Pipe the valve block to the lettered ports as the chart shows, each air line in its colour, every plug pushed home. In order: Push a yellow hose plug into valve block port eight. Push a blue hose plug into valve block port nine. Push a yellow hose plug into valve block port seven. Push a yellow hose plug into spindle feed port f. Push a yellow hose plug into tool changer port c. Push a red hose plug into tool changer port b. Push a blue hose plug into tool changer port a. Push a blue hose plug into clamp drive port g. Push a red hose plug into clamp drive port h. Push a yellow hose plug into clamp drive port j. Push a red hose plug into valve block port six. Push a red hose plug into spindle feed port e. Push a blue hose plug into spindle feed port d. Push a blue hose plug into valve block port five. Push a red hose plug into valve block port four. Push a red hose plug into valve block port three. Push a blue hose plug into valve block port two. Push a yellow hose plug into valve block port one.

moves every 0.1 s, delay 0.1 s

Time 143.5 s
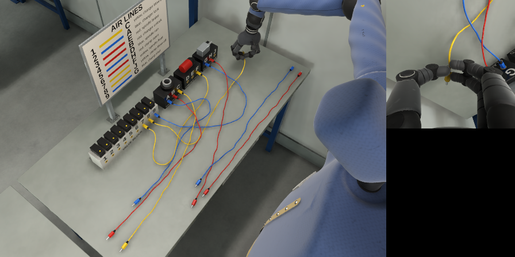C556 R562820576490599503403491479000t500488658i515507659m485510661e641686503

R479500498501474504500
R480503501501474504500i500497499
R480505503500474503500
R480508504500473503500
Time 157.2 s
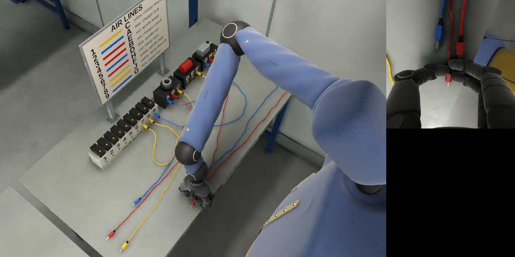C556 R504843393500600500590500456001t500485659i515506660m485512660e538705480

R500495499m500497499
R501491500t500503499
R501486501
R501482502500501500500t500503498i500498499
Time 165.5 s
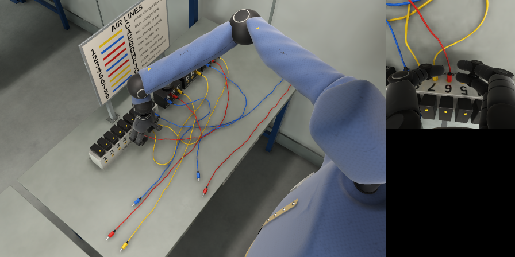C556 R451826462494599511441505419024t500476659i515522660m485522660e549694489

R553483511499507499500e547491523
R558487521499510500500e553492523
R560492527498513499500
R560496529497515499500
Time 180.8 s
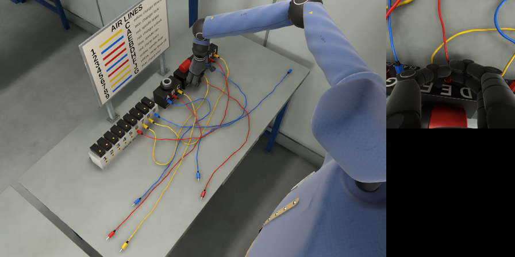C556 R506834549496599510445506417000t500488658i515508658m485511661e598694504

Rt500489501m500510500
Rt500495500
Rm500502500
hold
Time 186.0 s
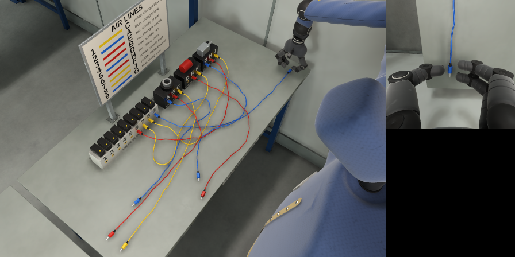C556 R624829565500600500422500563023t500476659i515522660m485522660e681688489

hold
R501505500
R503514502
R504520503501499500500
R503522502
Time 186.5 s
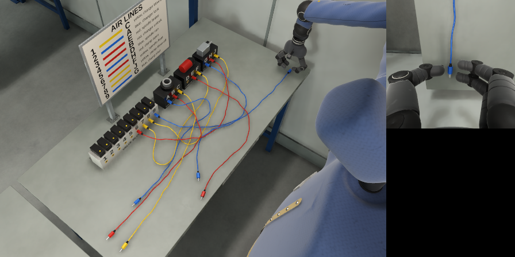C556 R625833566500600500422500563023t500476659i515522660m485522660e678690490

R502518501
R501513499
R501508498
R500504499
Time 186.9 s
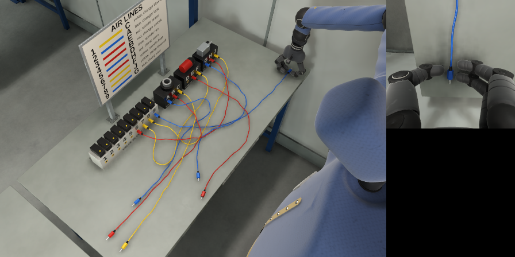C556 R626842567500600500421500562023t500476659i515522660m485522660e676693491

hold
R500499498
hold
hold
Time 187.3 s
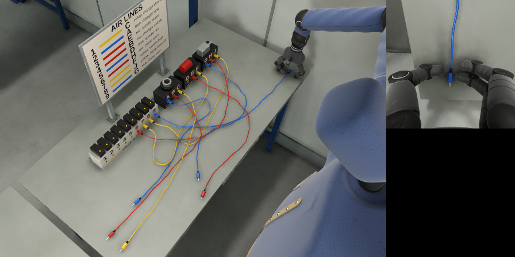C556 R626843567500600500421500562023t500476659i515522660m485522660e675693491

Rt500505500i500496500m500496500
Rt500506500i500495500m500495500
Ri500495500m500495500
Rt500503500i500495500m500495500
Rt500503500i500495500m500495500
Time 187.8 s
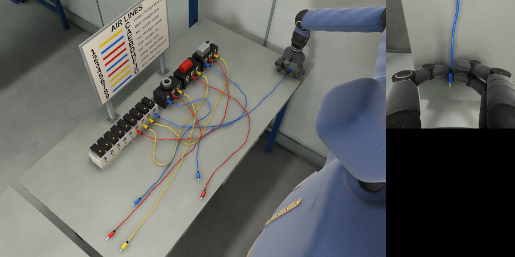C556 R626843567500600500421500562013t500482659i515517660m485517660e675693491

Rt500503500i500495500m500495500
Rt500503500i500495500m500495500
Rt500504500i500495500m500495500
Rt500499500i500495500m500500499
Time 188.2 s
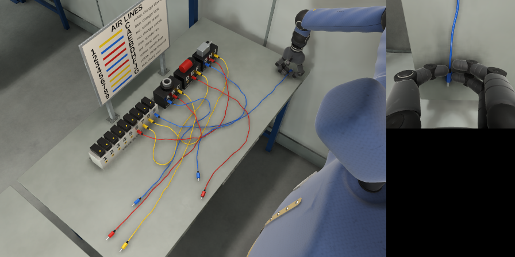C556 R626843567500600500421500562004t500485659i515511660m485512660e675693491

Rt500500499i500500499m500499499
Rt500503498i500499499m500496498
Rt500504498i500499499
hold
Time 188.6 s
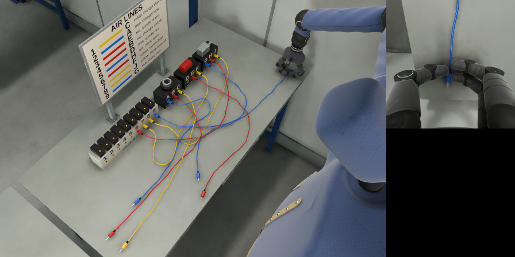C556 R626843567500600500421500562002t500485658i515509659m485511660e675693491

R500494498
R499489497
R499484497
R497480496500499500500t500503499i500499500m500497499
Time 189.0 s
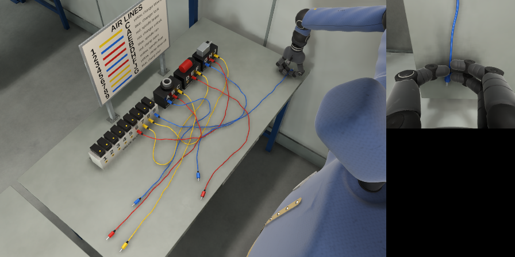C556 R626840567500600501422500562000t500487658i515508659m485510660e677692490

R494474494500498500500i500498499m500496498
R490470493500496500500t500504498e502491500
R479469489500492499500i500498499m500495498
R466471485500488499500t500504498
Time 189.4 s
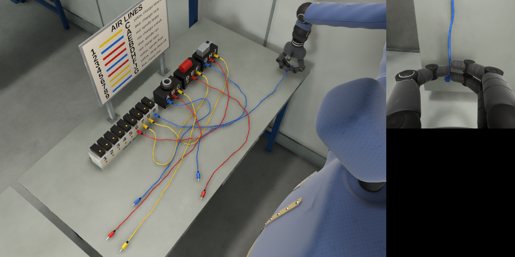C556 R622829565500600501418499558000t500488658i515508659m485510660e680688489

R456478480500483499500
R448484479500478499500
R445490478500475498500i500498499
R445493479501475498500e466500516
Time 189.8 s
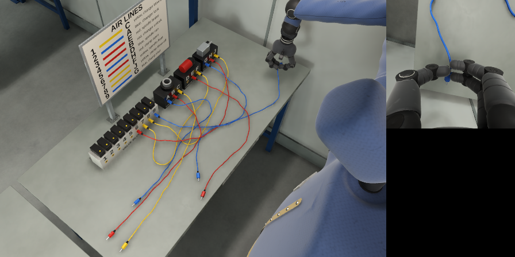C556 R602821557501600502405500532000t500488658i515507659m485510661e674687492

R444495479501475499500
R444496479501475499500
R445497478501475499500
R445497478501475500500e461501513
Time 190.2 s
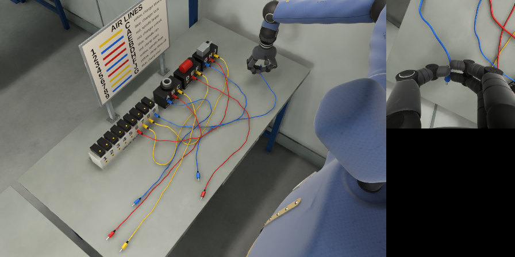C556 R577820549502600504400503494000t500488658i515507659m485510661e659687498

R446498479501475500500e460500512
R444497479502475500500e459501511
R444498479502475500500e460503509
R444498479502475500500e458502508
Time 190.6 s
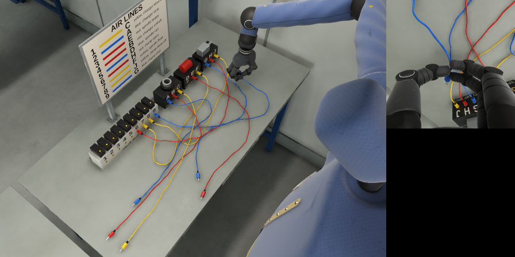C556 R553820540501600507410504458000t500488658i515507659m485510661e642687503

R445500480502475500500e456502507
R444502483502475501500e453503506
R442506487501477501500
R443511491501480501500
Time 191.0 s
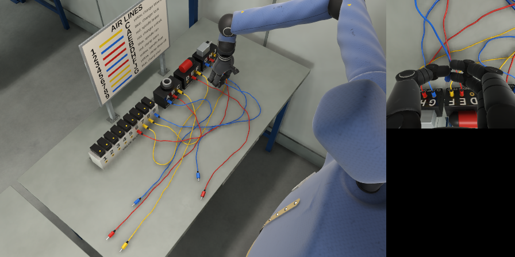C556 R532821534498600509428505430000t500488658i515507659m485510661e628687505

R453515498501487501500
R464517505501493501500
R476517508
R485514509
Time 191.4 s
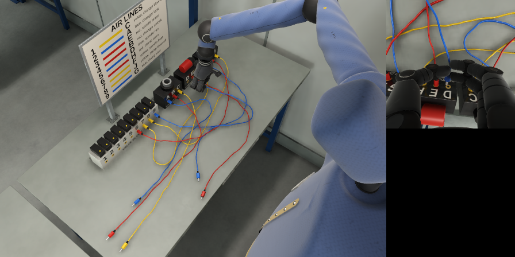C556 R509829534496600508446505416000t500488658i515507659m485510661e604693505

R492508507
R496504503
R498500500
hold
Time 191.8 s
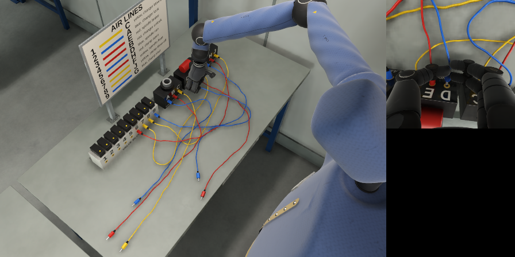C556 R505833537496600509446505416000t500488658i515507658m485510661e601695504

hold
hold
Rt500504498
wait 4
R499499499501498501500
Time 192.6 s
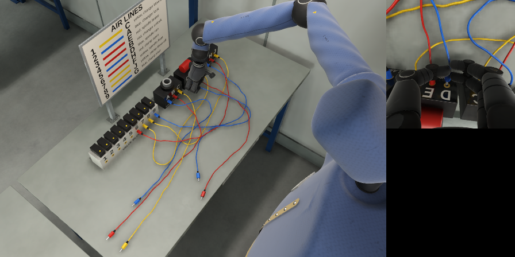C556 R505833537496600509445505416000t500488658i515507658m485510661e601695504

R498501500502496501500
R498502501502497501500e496501499
R497501501
R497501501
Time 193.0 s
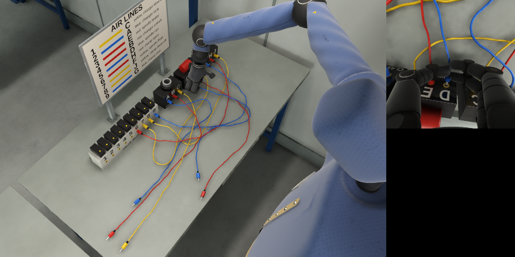C556 R504834538494599511448506414000t500488658i515507658m485510661e601694504

R496501501
R496499502
R496498502
hold
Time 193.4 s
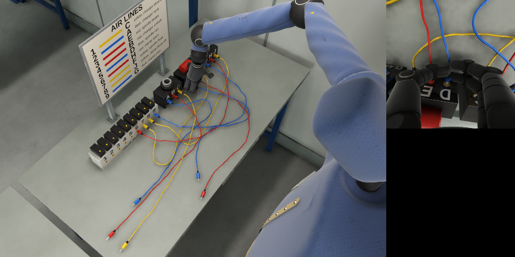C556 R503835539494599511448506415000t500488658i515507658m485510661e599695504

R499497499
hold
hold
R496497501t500505497i500497499m500494496
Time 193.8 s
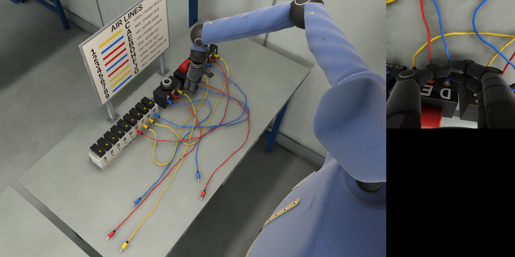C556 R502834539494599511448506415000t500488658i515507658m485510661e599695504

R493497504t500508496i500495498m500491495
R490497506
R490497505t500508496i500495498m500490495
R489497506
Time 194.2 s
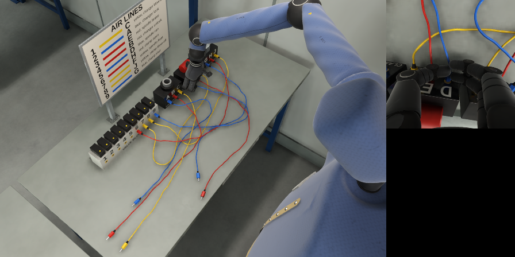C556 R500834541494599511448506415000t500489658i515506658m485511661e596695503

R491498505t500508495i500494497
R491496504m500489494
R492496503
R496496501
